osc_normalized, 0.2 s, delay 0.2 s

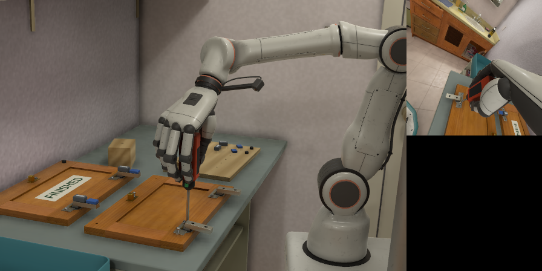R 422 128 958, 2 3 -100, 46 89 4, 35, tips 7 38 175, 30 90 178, 7 99 179, -17 87 173, -40 90 155. Camera 274 1383 1391, 10 -96 -26, -99 -11 3

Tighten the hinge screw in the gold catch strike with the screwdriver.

[0.009, -0.009, -0.003, 0.000, 0.000, 0.000, 0.70, 0.000, 0.000, 0.000, 0.000, 0.000, 0.000, 0.000, 0.000, 0.000, 0.000, 0.000, 0.000, 0.000, 0.000, 0.000]
